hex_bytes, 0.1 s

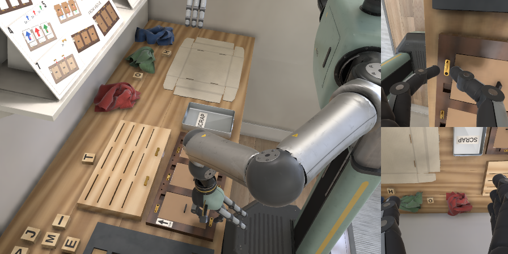R 67 555 1195, 0 100 0, -15 0 -99, 126, tips 0 -75 145, 23 74 147, 0 74 147, -23 74 147. L 133 913 578, 20 98 -5, -95 21 23, 13, tips 0 17 145, 23 -103 129, 0 -14 147, -23 -99 132. Base. Camera 963, 5 68 73, 100 -8 0

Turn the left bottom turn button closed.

800800800800800800000800800800800800800800800800800800800800800800800800800E43800800800800800800800800800800800800800800800
